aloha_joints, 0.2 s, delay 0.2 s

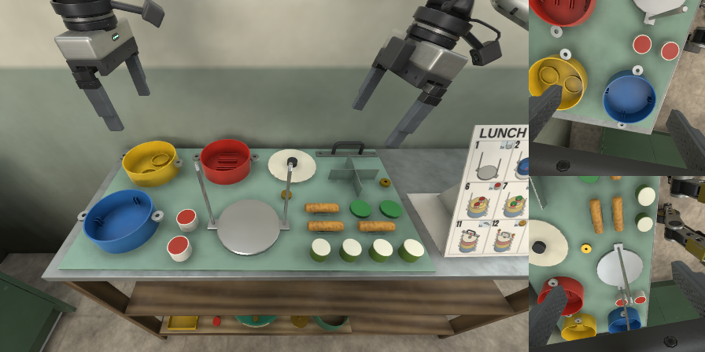R joints 90 46 -70 90 -74 101 -49, 461 -188 308, -9 29 -95, -99 -14 5, 110. L joints 105 43 -89 83 -80 102 -49, 497 238 315, 0 0 -100, -100 1 0, 110. Torso joints 468. Base. Head 0 46. Camera 121 0 522, 69 0 -72, 0 -100 0
[1.826, 0.749, -1.555, 1.456, -1.402, 1.780, -0.857, 1.00, 1.574, 0.803, -1.228, 1.575, -1.292, 1.763, -0.862, 1.00, 0.468, 0.000, 0.000, 0.000, -0.001, 0.804]

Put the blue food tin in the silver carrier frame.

[1.828, 0.748, -1.554, 1.453, -1.401, 1.783, -0.857, 1.00, 1.761, 0.646, -1.466, 1.485, -1.345, 1.752, -0.735, 1.00, 0.466, 0.000, 0.000, -0.001, -0.001, 0.803]
